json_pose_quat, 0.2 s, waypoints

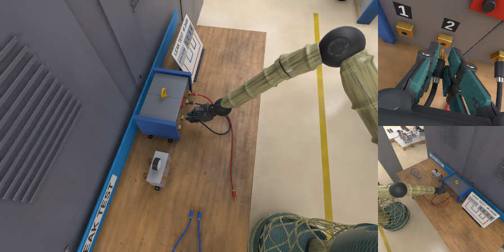R 893 -454 81, 70 7 -71, 9 -100 0, 17. Base. Camera 669 46 1066, 20 -40 -89, -94 -33 -6
{"arm": {"position": [0.893, -0.454, 0.081], "rotation": [0.020, -0.923, -0.043, -0.382], "gripper": 0.017}, "base": [0.000, 0.000, 0.000]}

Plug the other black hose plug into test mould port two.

{"arm": {"position": [0.898, -0.453, 0.081], "rotation": [0.019, -0.923, -0.041, -0.382], "gripper": 0.000}}
